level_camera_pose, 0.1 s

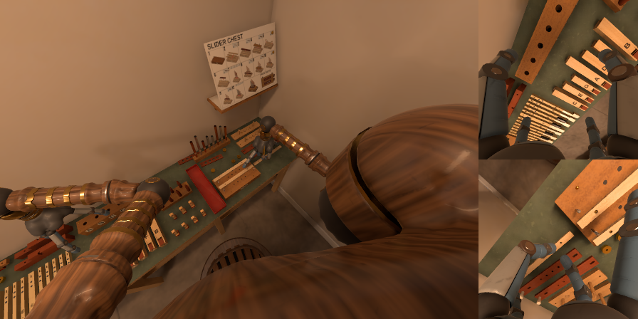R 145 861 601, 0 100 -1, -62 0 78, 18, tips 0 -19 179, 146 0 158, 0 19 179, -146 0 157. L -703 735 152, 0 100 0, 91 0 42, 195, tips 0 110 179, 110 0 179, 0 -110 179, -110 0 179. Base. Head -25 56. Camera 1715, 0 83 55, 100 0 0
R536715400500600499438500578018t500500500i500500500m500500500r500500500 L324684288500600500591500542195t500500500i500500500m500500500r500500500 B500500500 E500500

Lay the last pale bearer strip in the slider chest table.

R546719409500600499438500578019m500501500 E501500
